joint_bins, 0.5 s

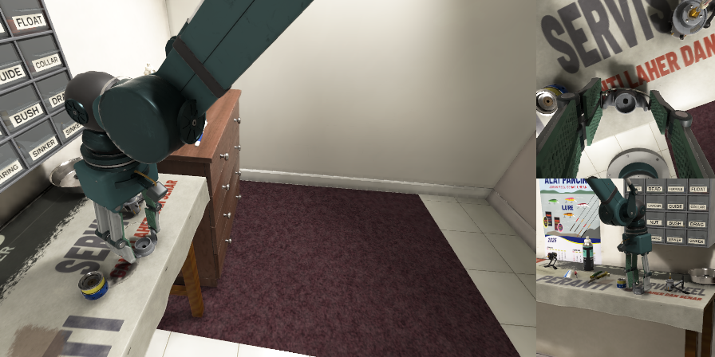R joints -3 51 136 -1 85 8, 991 46 43, 8 -1 -100, -9 -100 0, 71. Torso joints 170. Camera 608 302 495, 28 -76 -59, -92 -38 6

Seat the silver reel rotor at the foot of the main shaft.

128 127 127 128 128 128 98 128
